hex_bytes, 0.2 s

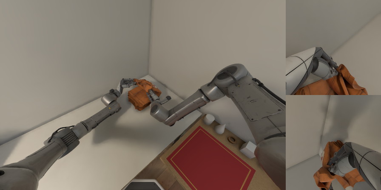R 56 545 553, -40 -12 91, 37 88 28, 0, tips 17 40 135, 26 54 135, 7 56 136, -11 50 130. L -59 526 637, 98 -4 21, 21 16 -96, 0, tips 17 -44 135, 27 -58 136, 6 -57 136, -11 -51 132. Base. Head 0 46. Camera 671, 0 72 69, 100 0 0

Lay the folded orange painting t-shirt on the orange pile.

7F680A7F27C57F8750FFF8008008008008008008008008008008008007E58057F17FD7E87E7FFF800800800800800800800800800800800800800800800800800
